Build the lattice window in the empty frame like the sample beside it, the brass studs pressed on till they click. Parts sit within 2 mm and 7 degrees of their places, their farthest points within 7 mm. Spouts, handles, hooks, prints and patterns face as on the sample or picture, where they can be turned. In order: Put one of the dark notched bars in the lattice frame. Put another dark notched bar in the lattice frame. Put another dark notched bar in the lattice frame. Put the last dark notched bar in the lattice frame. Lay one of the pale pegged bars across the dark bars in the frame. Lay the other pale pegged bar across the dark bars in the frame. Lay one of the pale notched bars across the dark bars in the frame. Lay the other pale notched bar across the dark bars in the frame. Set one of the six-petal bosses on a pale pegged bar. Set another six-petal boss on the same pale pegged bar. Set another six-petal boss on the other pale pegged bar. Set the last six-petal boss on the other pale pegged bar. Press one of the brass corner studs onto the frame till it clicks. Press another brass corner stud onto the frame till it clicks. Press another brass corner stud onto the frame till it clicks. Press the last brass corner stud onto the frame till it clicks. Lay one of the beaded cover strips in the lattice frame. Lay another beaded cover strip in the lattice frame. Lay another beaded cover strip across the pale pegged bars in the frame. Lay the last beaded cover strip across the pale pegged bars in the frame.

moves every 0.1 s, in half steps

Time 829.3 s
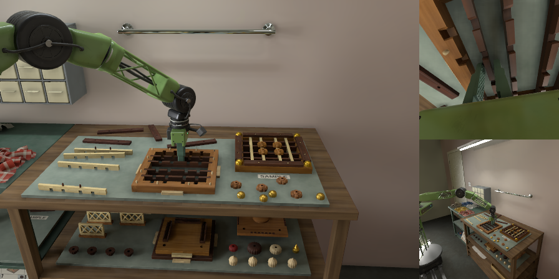C525 R474661527501600500493500400020e399539459

R500484500
R496466498
R483454490
R463454480
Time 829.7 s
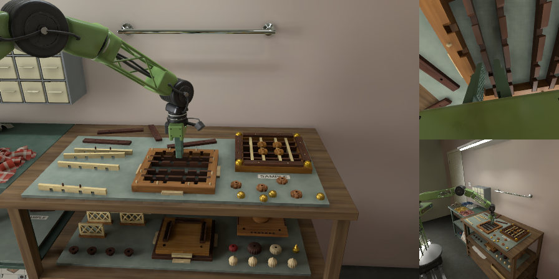C525 R471654525501600500493500400020e398532459

R438464467500502500500
R419478455
R411490449499504502500
R410496447
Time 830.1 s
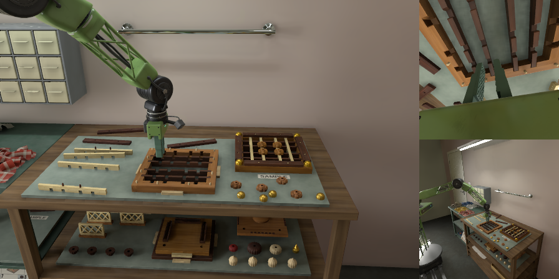C525 R454650516501600500491500400020e393511457

R410500447
R408500448499502502500
R408500448499504502500
R409500448
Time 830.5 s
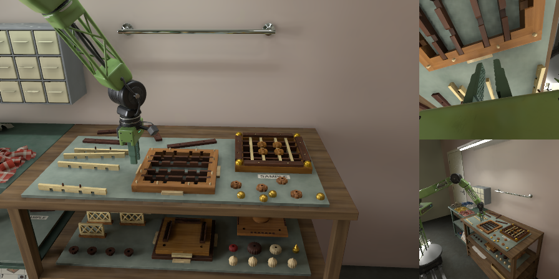C525 R435650504501600500489500401020e386495456

R409500448500502500500
R408500448500504500500
R408500448
R409500448499502502500
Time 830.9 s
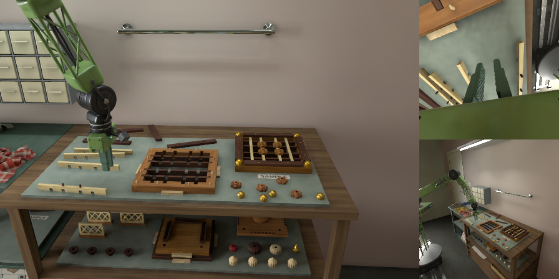C525 R415650493501600501487501401020e379484455

R409500448499502502500
R411500449497504501500
R419500455
R431502463499502502500
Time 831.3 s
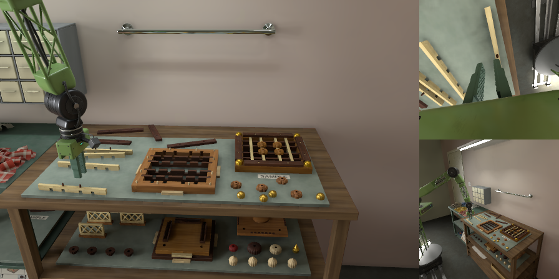C525 R397650483501600500485500401020e373477456

R453508473
R476512484
R492510494
hold
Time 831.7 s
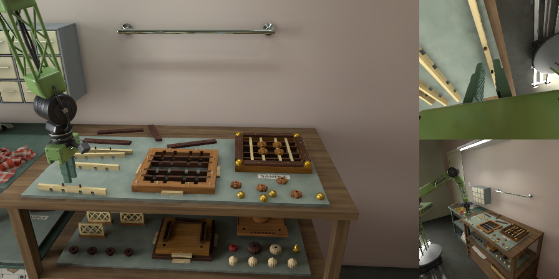C525 R392652480500600500485500401020e371477457

R500500500
hold
R500502500
R500516500
R500530500
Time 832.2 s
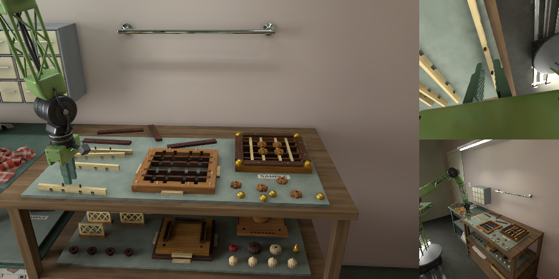C525 R392654480500600500485500401020e372478458

R500538500
R500534500
R500530500
R500526500
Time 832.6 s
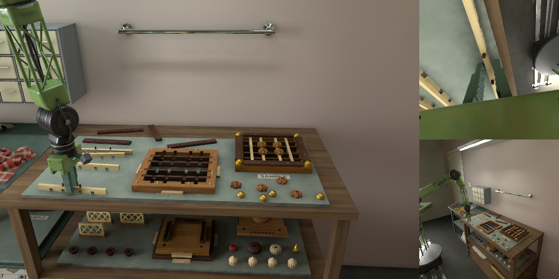C525 R392661480500600500485500401020e374484460

R500516500
hold
hold
R500500500500500500481
hold
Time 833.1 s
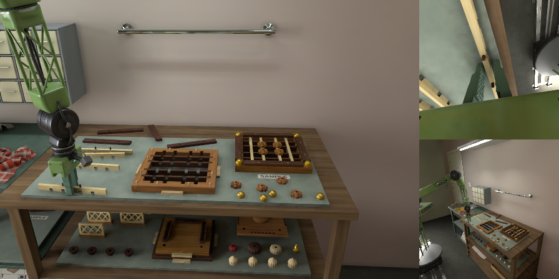C525 R392662480500600500485500401017e375486461

hold
hold
hold
hold
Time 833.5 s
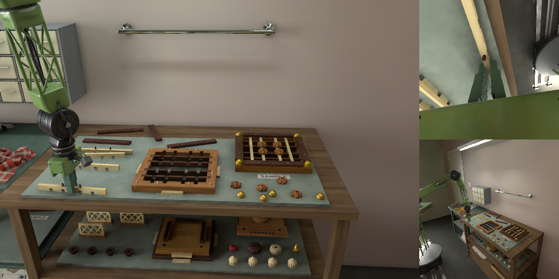C525 R392662480500600500485500401009e375486461

hold
hold
R500480500
R502460501500498500500
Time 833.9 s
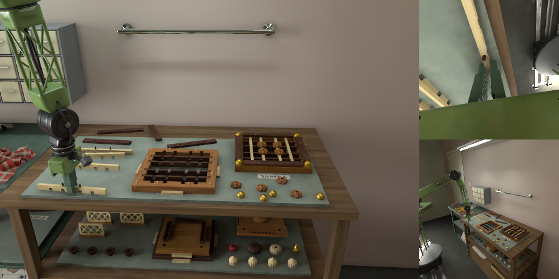C525 R392661480500600500485500401008e374485461

R511448505500492500500
R522450510500486500500
R539460516500476500500
R552470520498466499500
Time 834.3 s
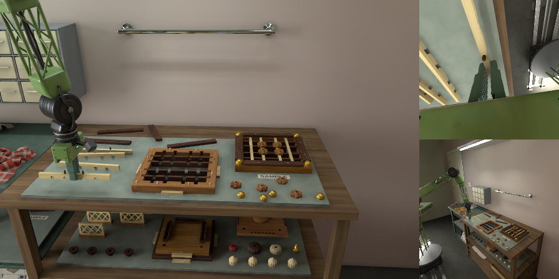C525 R396651482500600500496500400008e373477456

R560486524497462501500
R560494524497462501500
R560498524500462500500
R560500524500462500500
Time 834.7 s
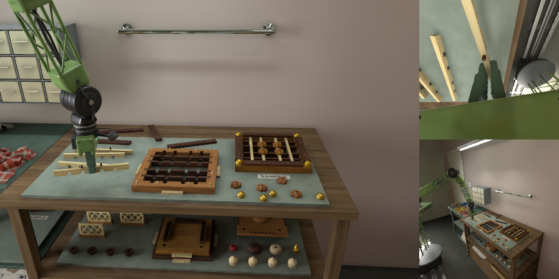C525 R409649487500600498524499403008e377480454

R560500524500462500500
R560500524500462500500
R560500524498462499500
R560500524497462501500
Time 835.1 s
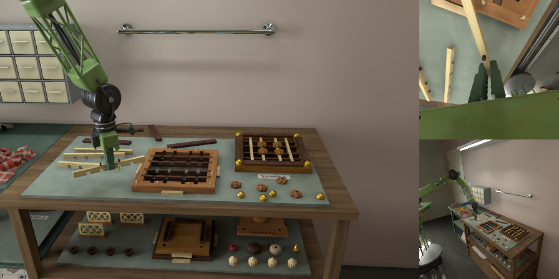C525 R422649492500600498551498414008e382485453

R560500524499462502500
R560500522500462500500
R558502523500462500500
R559500525500462500500
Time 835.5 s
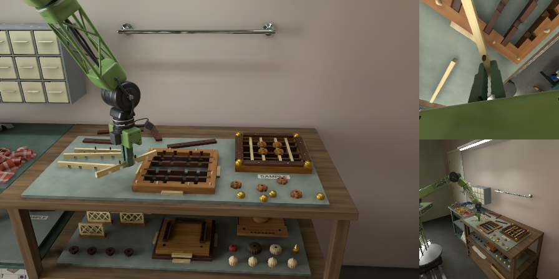C525 R435649497500600497573498432008e386491453

R560500524499462502500
R560500522497462501500
R560500524497462501500
R560500524500462500500
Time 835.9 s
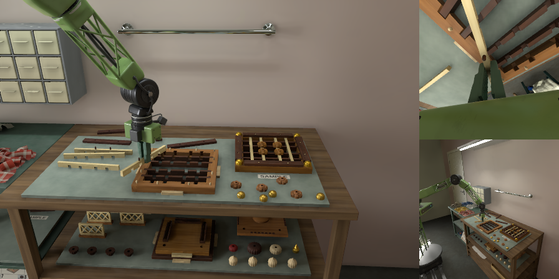C525 R448648502499600495589498455008e391499453

R560502524500462500500
R558500523499462502500
R555504524499464502500
R552508520499468502500
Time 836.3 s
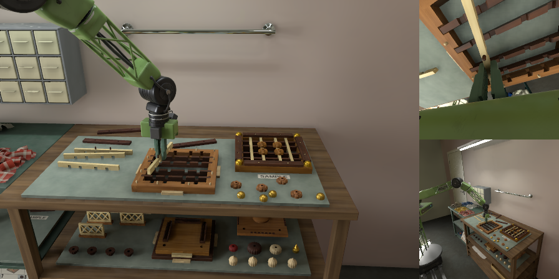C525 R460649507499600494598500482008e396509453

R538518513500478500500
R521524508500488500500
R507518503
R502506501
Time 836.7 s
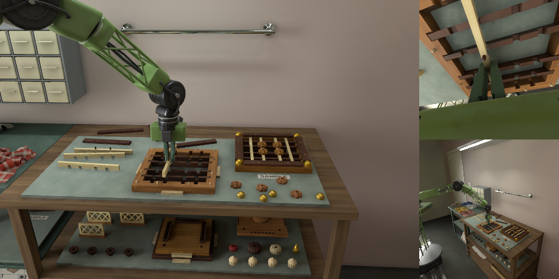C525 R466653509499600494600500493008e398517454

hold
hold
R500510500
R499518502
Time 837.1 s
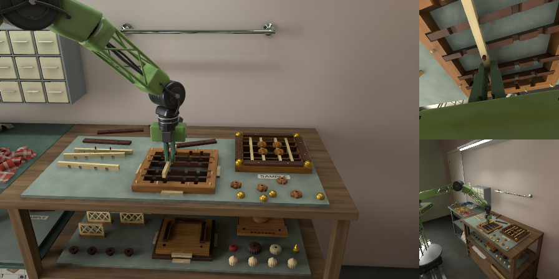C525 R465653509499600494600500493008e398517454

R500518504
R499512506502498501500
R500512504507500499500
R501514503512500499500
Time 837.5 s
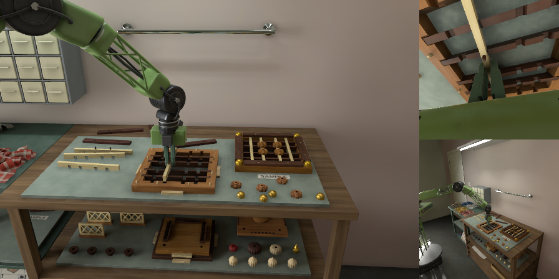C525 R465657510499600496600500493008e399519454

R500516500509500500500
R499522497
R498528499
R500530500
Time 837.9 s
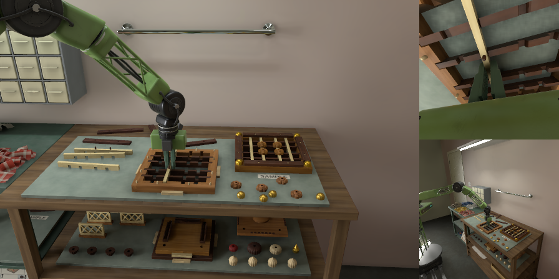C525 R465660510500600499600500493008e400521454

R500524500
hold
hold
R498510499500500500511
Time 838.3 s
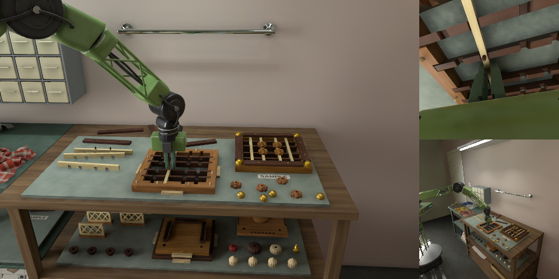C525 R465661510500600500600500493008e400521454

R498502499
hold
hold
R500498500
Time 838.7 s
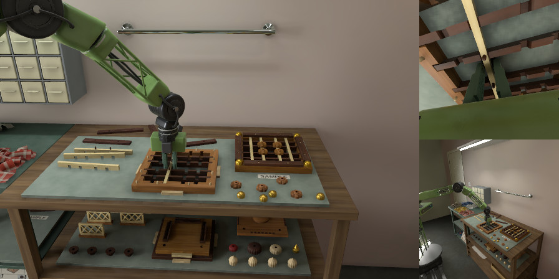C525 R465661510500600500600500493020e400521454

hold
R500498500
hold
hold
R500482500
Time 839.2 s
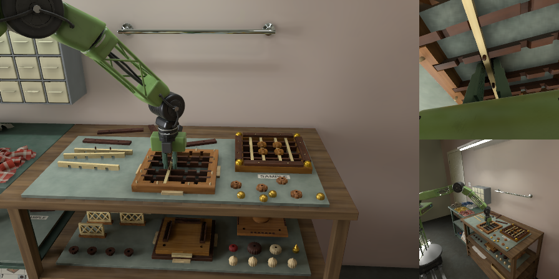C525 R465661510500600500600500493020e400521454

R496462503499502502500
R482452509500512500500
R467456518500522500500
R453468524500532500500
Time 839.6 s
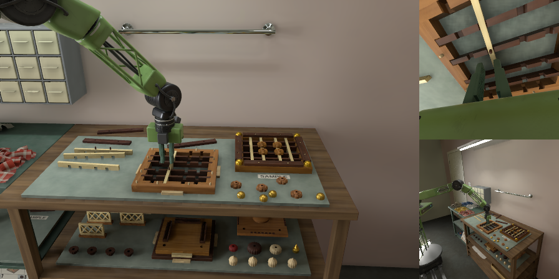C525 R462653512500600500599500485020e397513454

R448480526500536500500
R444492529499538502500
R443494531499540502500
R443498528500540500500
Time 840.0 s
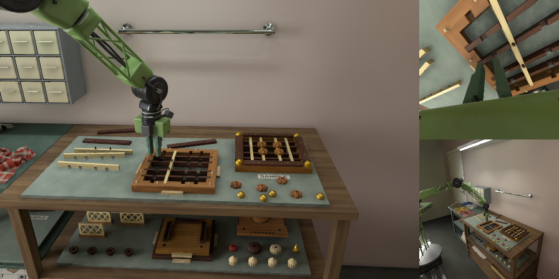C525 R450650518499600500591501458020e390508459

R442500530500538500500
R442500530500538500500
R444500529500538500500
R443500528500538500500
